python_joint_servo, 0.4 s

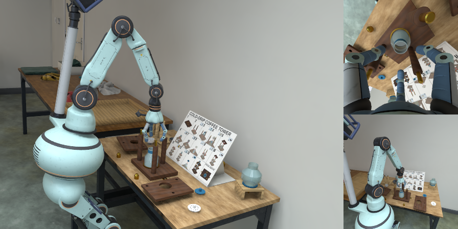R joints 22 11 135 8 25 -44, 290 -127 183, 1 0 -100, 97 25 1, 74, tips 0 -45 146, 39 22 147, -39 22 146. Torso joints 248. Base. Camera -547 -1575 839, 52 80 -30, 85 -52 9
arm.servo_j([0.386, 0.195, 2.357, 0.142, 0.434, -0.761])
arm.gripper.move(0.074)
arm.move_thumb(0.000, -0.045, 0.146)
arm.move_index(0.039, 0.022, 0.147)
arm.move_middle(-0.039, 0.022, 0.146)
torso.move(0.248)
base.move(0.000, 0.000, 0.000)

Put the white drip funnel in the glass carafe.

arm.servo_j([0.286, 0.065, 2.301, 0.071, 0.618, -0.637])
arm.move_index(0.039, 0.023, 0.147)
arm.move_middle(-0.039, 0.023, 0.146)
